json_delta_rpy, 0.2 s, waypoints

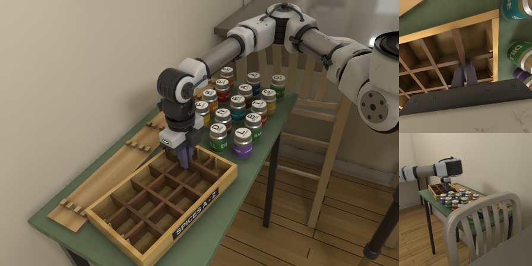R 643 135 49, 0 0 -100, -15 -99 0, 7. Base. Camera 297 578 585, 44 -65 -62, -86 -51 -7

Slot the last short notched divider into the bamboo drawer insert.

{"arm": {"position": {"x": 0.0, "y": 0.0, "z": -6.1}, "grip": 0.00}}
